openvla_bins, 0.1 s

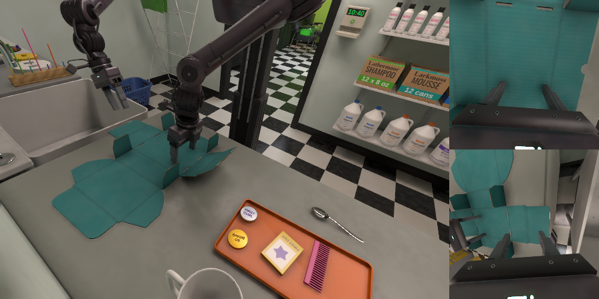R -367 -153 741, 27 88 39, -79 -3 61, 60. L -138 9 711, -21 72 66, 54 -48 69, 80. Base. Camera 475, 9 -78 -62

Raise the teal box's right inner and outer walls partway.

123 135 141 128 128 128 139 128 128 128 128 128 128 185 128 128 128
